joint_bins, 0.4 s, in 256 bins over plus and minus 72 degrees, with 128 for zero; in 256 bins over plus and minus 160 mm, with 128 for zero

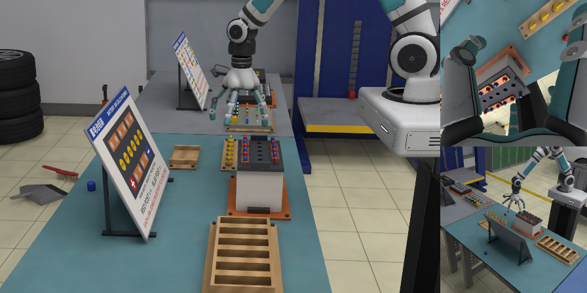R joints 32 26 114 0 40 152, 464 -256 206, 0 0 -100, -100 8 0, 152, tips 0 -81 147, 112 -37 129, 50 69 147, -50 69 147, -113 -37 129. Torso joints 774. Base. Camera 587 1311 684, -4 -94 -34, -100 4 1

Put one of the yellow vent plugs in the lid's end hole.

129 132 126 128 126 127 202 128 132 128 128 128 128 122 119 128 134 119 128 128 128 128 128 128 128 128
